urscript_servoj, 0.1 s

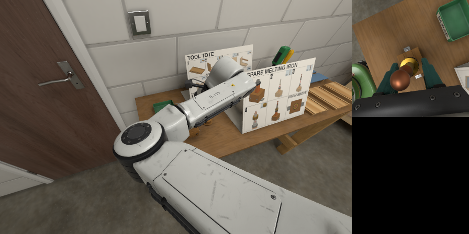R joints -35 72 96 116 121 114 -150, 814 -53 133, 13 39 -91, 95 -32 0, 47. Torso joints 441. Base. Head -25 50. Camera 512 163 557, 58 -27 -77, -42 -91 0
servoj([-0.6116, 1.2542, 1.6778, 2.0254, 2.1057, 1.9869, -2.6207])
rq_move(126)
set_torso([0.441])
set_base([0.000, 0.000, 0.0000])
set_head([-0.4290, 0.8740])

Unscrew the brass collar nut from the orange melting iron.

servoj([-0.6217, 1.2835, 1.7074, 2.0458, 2.1037, 1.9477, -2.5868])
set_base([0.000, 0.000, 0.0002])
set_head([-0.4309, 0.8736])
